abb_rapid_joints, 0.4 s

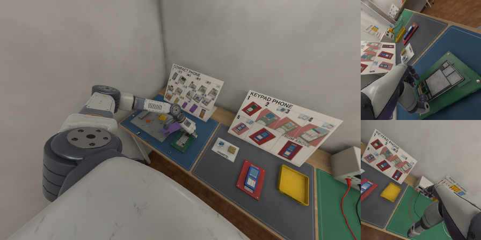R joints -10 77 46 125 -98 93 -155, 405 -425 1271, 0 0 -100, 100 0 0, 96, tips 15 -12 123, 21 106 124, 4 106 125, -13 107 122, -28 104 102. L joints 53 61 -87 90 108 -36 -82, 489 279 872, 19 4 -98, -8 100 3, 26, tips 17 -19 107, 16 -75 108, 6 -43 74, -9 -40 65, -21 -39 59. Torso joints 838. Head 39 50. Camera 110 48 1545, 50 40 -77, 62 -78 0
T_ROB_R: MoveAbsJ [-10.0,77.1,45.8,125.1,-98.3,93.4,-154.6], vmax, fine, tool0;
T_ROB_R: g_MoveTo 96.0;
T_ROB_R: Set_thumb [14.9,-12.0,123.1];
T_ROB_R: Set_index [21.1,105.6,124.2];
T_ROB_R: Set_middle [3.9,106.3,125.3];
T_ROB_R: Set_ring [-12.6,106.7,121.6];
T_ROB_R: Set_little [-28.1,104.4,102.2];
T_ROB_L: MoveAbsJ [52.8,61.1,-86.7,90.0,108.3,-36.0,-81.9], vmax, fine, tool0;
T_ROB_L: g_MoveTo 25.5;
T_ROB_L: Set_thumb [16.6,-18.5,107.0];
T_ROB_L: Set_index [16.2,-74.8,107.8];
T_ROB_L: Set_middle [6.3,-43.3,73.8];
T_ROB_L: Set_ring [-9.5,-39.8,65.4];
T_ROB_L: Set_little [-21.1,-39.2,59.0];
Set_torso [837.7];
Set_head [38.5,50.0];

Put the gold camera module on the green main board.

T_ROB_R: MoveAbsJ [-10.1,77.1,45.8,125.1,-98.3,93.4,-154.6], vmax, fine, tool0;
T_ROB_L: MoveAbsJ [53.7,61.5,-87.4,90.6,108.5,-36.1,-81.5], vmax, fine, tool0;
T_ROB_L: g_MoveTo 17.3;
T_ROB_L: Set_thumb [17.6,-26.5,106.0];
T_ROB_L: Set_index [17.2,-69.8,107.8];
T_ROB_L: Set_middle [6.3,-43.4,73.4];
T_ROB_L: Set_ring [-9.5,-39.8,65.6];
T_ROB_L: Set_little [-20.7,-39.2,59.2];
